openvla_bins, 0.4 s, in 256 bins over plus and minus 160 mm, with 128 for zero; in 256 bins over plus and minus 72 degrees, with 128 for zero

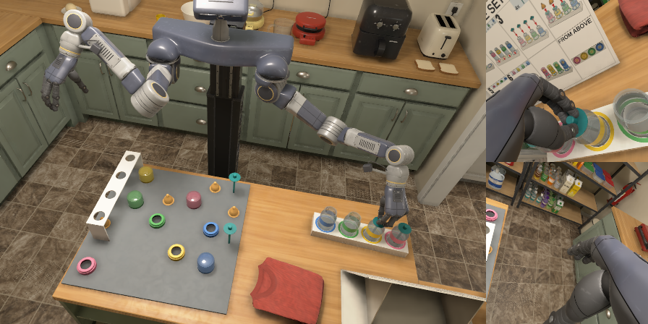R -558 -205 1109, -6 68 73, -57 58 -59, 96, tips 15 -12 123, 21 106 124, 4 106 125, -13 107 122, -28 104 102. L 480 200 1194, -7 68 73, 1 -74 68, 4, tips 14 -35 125, 25 -54 126, 6 -55 125, -10 -43 56, -22 -42 51. Base. Camera 1113, 7 -68 -73

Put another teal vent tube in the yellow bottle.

128 128 128 128 128 128 255 128 128 128 128 128 128 128 128 128 128 128 128 128 128 128 128 128 127 128 128 128 21 125 142 132 131 119 131 128 122 130 128 128 128 128 128 128 128 128 128
